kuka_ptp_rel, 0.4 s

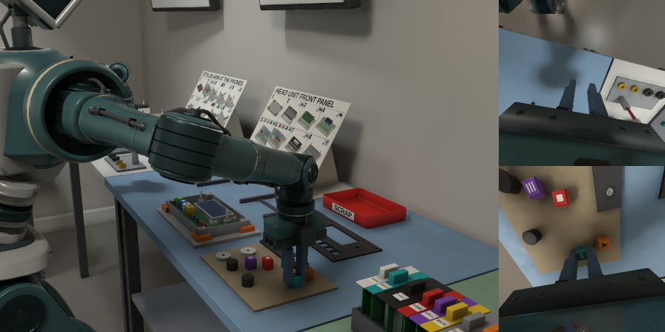R joints 79 92 -99 109 -96 71 -60, 335 -468 28, 0 0 -100, 98 -19 0, 17. L joints 83 74 -82 112 89 -92 27, 401 353 130, -1 0 -100, 19 98 0, 23. Torso joints 386. Base. Camera -311 -1129 507, 61 75 -27, 78 -63 0

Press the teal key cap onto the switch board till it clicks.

R: PTP_REL {A1 2.11, A2 1.67, A3 3.52, A4 1.72, A5 1.77, A6 5.37, A7 -0.47}
R: GRIP(0.1)
